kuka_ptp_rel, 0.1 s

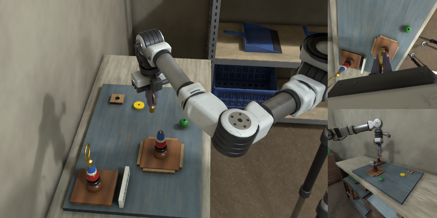R joints -65 94 80 107 84 97 2, 708 91 221, 1 -1 -100, -70 -71 0, 5. Torso joints 660. Base. Camera 375 946 1045, 24 -69 -68, -95 -32 -1

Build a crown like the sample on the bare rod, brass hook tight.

PTP_REL {A1 -2.93, A2 0.21, A3 -0.85, A4 2.05, A5 -0.45, A6 0.10, A7 -1.00}
GRIP(0.1)
SET_torso({t1 -2.7})
